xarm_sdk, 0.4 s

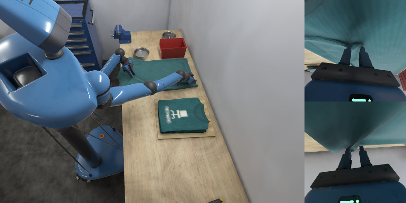R 876 -311 911, 73 -19 -65, 25 97 0, 27. L 537 94 913, 15 -43 -89, 94 34 -1, 27. Base. Camera -117 -746 1991, 43 39 -81, 70 -71 3
right.set_servo_cartesian([876.3, -311.0, 910.7, -180.0, 49.2, 165.5])
right.set_gripper_position(248)
left.set_servo_cartesian([537.1, 93.8, 913.3, -179.5, 26.7, 110.0])
left.set_gripper_position(245)
base.move(0.0, 0.0, 0.0)

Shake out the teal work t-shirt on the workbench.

right.set_servo_cartesian([873.1, -310.0, 924.1, -179.8, 49.0, 165.6])
right.set_gripper_position(251)
left.set_servo_cartesian([537.1, 94.1, 923.8, -180.0, 28.7, 111.5])
left.set_gripper_position(252)
base.move(-0.1, -0.2, 0.0)
